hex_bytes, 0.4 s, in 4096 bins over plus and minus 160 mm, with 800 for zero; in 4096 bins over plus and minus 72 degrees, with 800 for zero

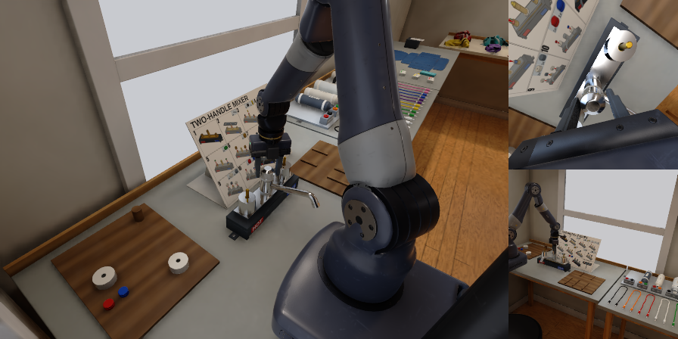R 57 513 658, 0 100 0, 98 0 18, 50. Base. Camera 655, 2 61 79, 100 -3 0

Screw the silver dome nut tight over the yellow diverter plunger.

7F98017FF7FF7FE7F6BB1800800800
